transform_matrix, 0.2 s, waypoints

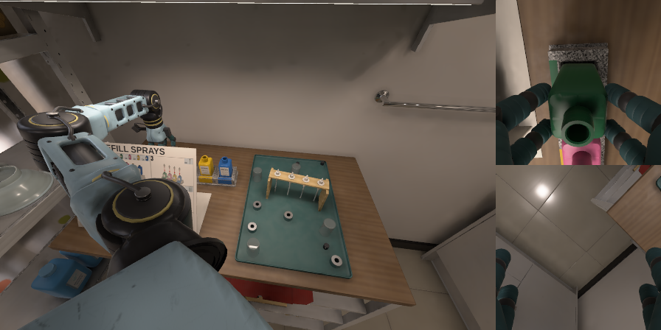R 536 -188 354, 0 0 -100, 0 100 0, 112, tips 19 -66 131, 19 66 131, -19 66 131, -19 -66 131. L 167 734 122, -1 -1 -100, 69 73 -1, 43, tips 19 29 131, 19 -30 131, -19 -29 131, -19 30 131. Base. Head 55 43. Camera 100 70 607, 42 60 -68, 82 -58 0
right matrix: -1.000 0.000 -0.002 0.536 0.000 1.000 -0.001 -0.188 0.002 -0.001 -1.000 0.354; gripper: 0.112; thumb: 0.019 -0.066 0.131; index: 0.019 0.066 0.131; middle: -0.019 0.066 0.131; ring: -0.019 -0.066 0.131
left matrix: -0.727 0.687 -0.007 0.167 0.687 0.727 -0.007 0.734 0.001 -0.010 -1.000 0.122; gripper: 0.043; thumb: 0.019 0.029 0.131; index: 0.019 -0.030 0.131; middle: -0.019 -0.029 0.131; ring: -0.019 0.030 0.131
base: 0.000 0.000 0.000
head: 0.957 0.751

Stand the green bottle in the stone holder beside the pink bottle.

right matrix: -1.000 0.000 -0.002 0.536 0.000 1.000 -0.002 -0.188 0.002 -0.002 -1.000 0.354
left matrix: -0.727 0.687 -0.007 0.167 0.687 0.727 -0.007 0.734 0.001 -0.010 -1.000 0.116; gripper: 0.028; thumb: 0.019 0.019 0.128; index: 0.019 -0.013 0.126; middle: -0.019 -0.013 0.127; ring: -0.019 0.012 0.126
